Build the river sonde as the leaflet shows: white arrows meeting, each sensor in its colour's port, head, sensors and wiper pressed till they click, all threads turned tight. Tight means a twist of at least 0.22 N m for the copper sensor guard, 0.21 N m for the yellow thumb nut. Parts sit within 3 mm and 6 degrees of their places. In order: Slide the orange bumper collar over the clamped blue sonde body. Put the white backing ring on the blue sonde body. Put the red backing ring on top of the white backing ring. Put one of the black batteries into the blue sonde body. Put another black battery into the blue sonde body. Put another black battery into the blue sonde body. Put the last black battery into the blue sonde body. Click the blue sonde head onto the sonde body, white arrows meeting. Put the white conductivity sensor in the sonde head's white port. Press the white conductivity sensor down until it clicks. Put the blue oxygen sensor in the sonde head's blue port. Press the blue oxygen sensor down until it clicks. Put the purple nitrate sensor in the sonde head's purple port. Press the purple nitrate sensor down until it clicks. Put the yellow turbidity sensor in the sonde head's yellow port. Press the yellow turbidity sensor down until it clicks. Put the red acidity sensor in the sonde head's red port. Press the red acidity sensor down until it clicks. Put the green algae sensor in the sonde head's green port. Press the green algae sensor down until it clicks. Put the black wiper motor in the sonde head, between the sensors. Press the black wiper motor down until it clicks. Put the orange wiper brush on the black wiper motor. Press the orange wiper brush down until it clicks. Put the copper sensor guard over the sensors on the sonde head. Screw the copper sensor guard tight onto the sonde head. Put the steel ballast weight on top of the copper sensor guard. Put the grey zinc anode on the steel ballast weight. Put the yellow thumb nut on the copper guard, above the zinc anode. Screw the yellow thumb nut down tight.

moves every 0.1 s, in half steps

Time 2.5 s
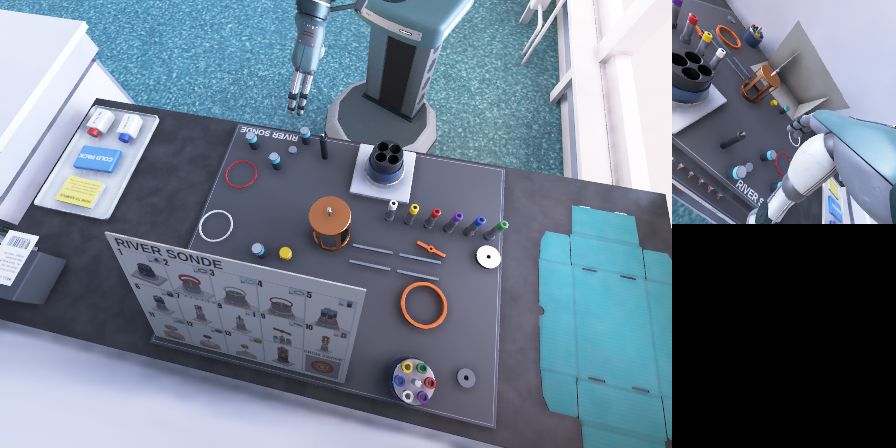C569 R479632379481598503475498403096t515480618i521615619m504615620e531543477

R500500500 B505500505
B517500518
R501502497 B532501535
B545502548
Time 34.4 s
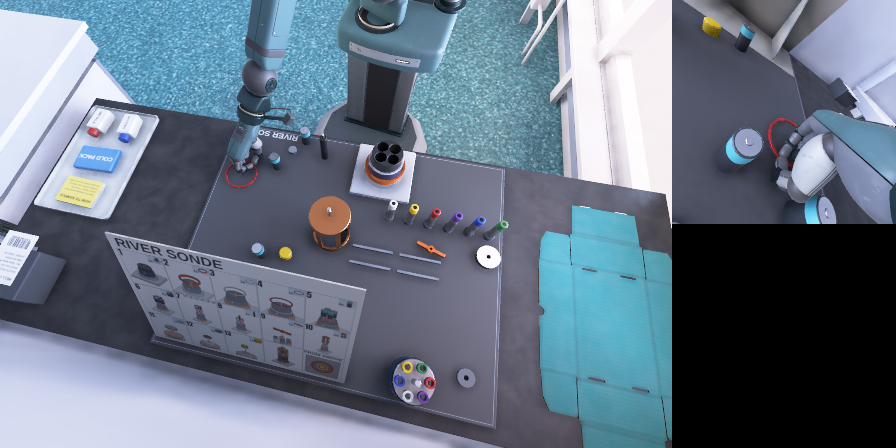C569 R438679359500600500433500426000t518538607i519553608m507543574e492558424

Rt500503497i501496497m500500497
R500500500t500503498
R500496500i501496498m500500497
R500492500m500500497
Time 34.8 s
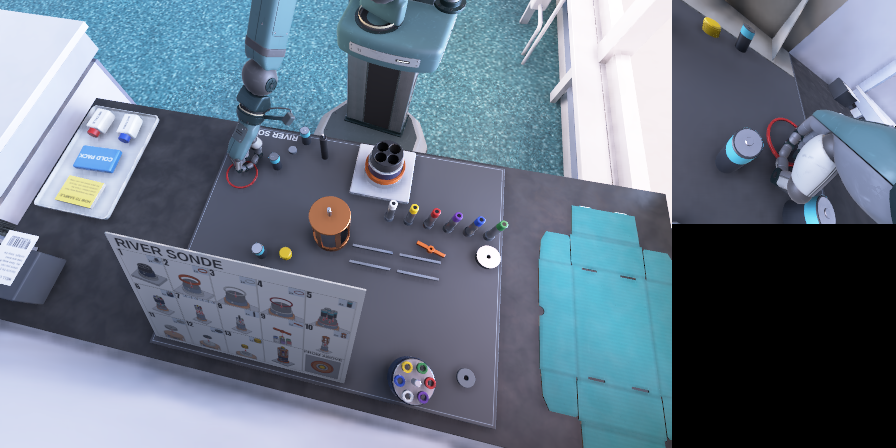C569 R438678359500600500433500426000t518537606i519552608m507543571e492558424

R500486500m500500497
R500480500m500500497
R503472501
R509462500500498500500m500500497
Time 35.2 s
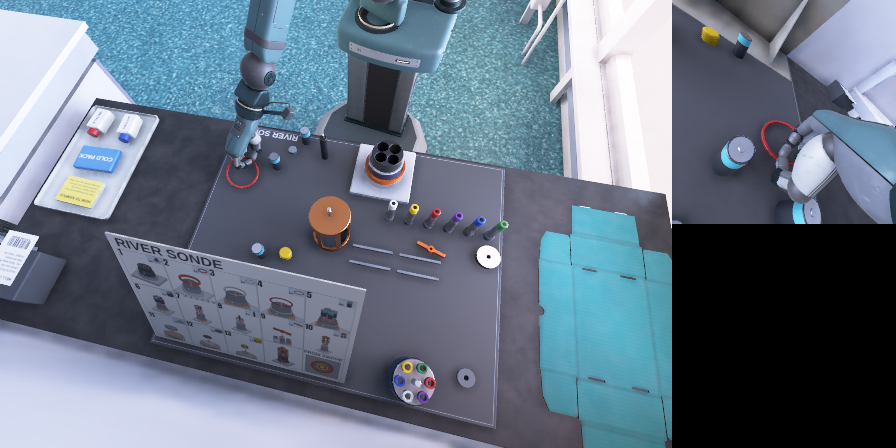C569 R439673359500600500433500426000t517537606i519552608m507543567e494556426

R524452499502494499500
R543446501502492499500
R561444501500490500500m500501498
R576446500500488500500
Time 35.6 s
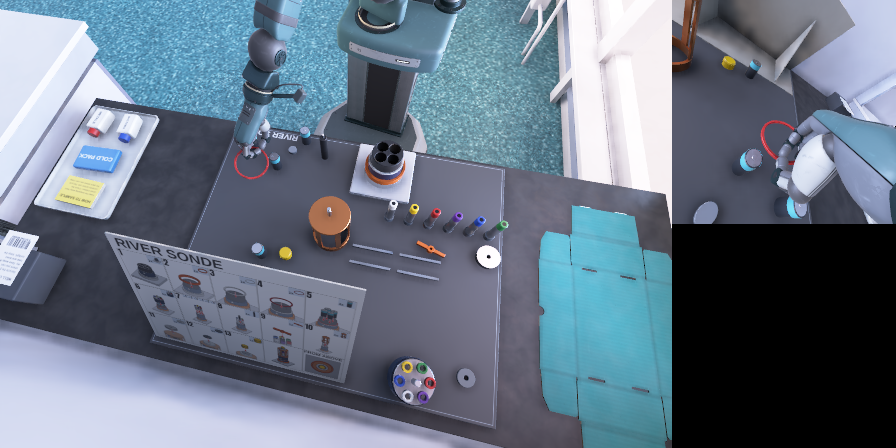C569 R449661359500600500438500422000t517537606i519552608m507544565e503549433

R587452499500486500500
R591458499500484500500
R593462498502482499500
R597464497502480499500
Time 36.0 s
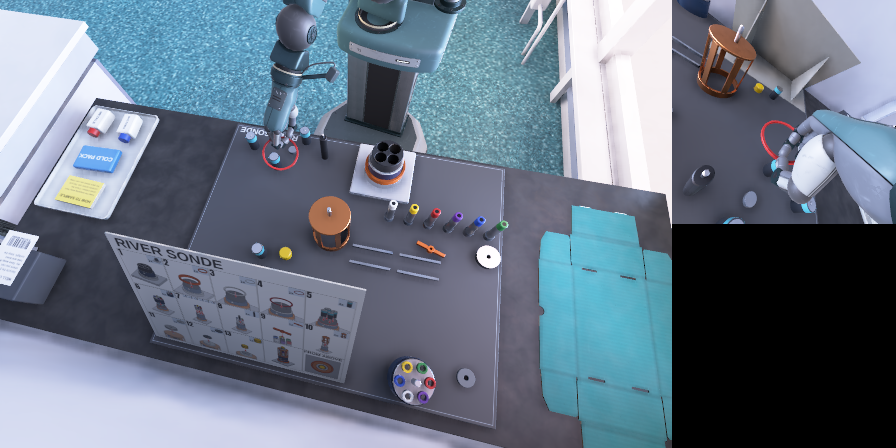C569 R468652360499600500449500414000t517537606i519552608m507544564e514544443

R598466496501480497500
R599470498501480497500
R602478498499478498500
R604486498499476498500
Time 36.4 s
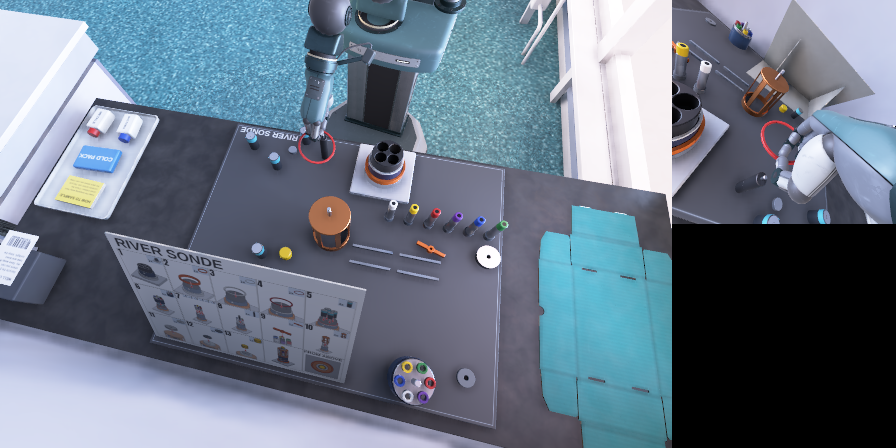C569 R489646360499600500463500407000t517537606i519552608m507544564e522541452

R606494497501476497500
R606498497501474497500
R606502498499474498500
R604504498499474498500
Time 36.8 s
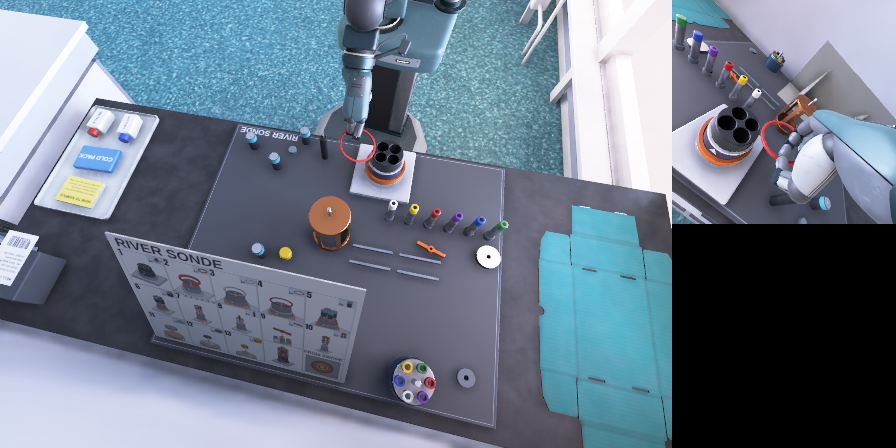C569 R510646360499600500481500402000t517537606i519552608m507544564e526541458

R592508497501476497500
R578510499501480497500
R558516500499486498500
R538520499499492498500
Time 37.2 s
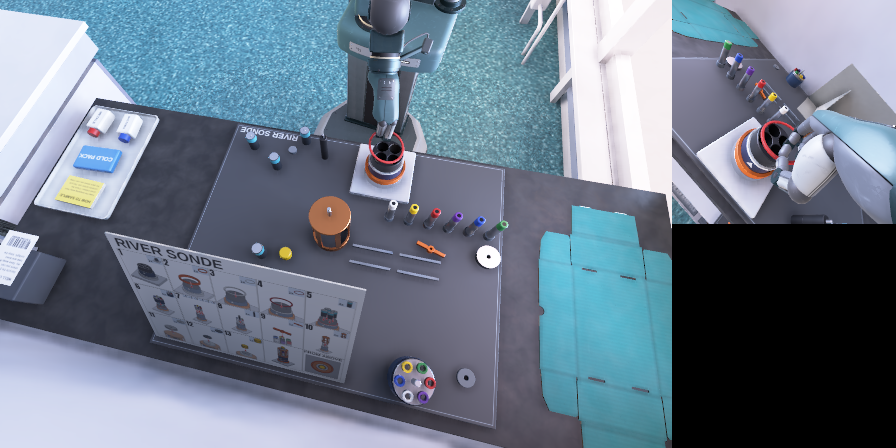C569 R524649360499600500494500400000t517537606i519552608m507544564e526541458

R521514498t501504499
hold
hold
hold
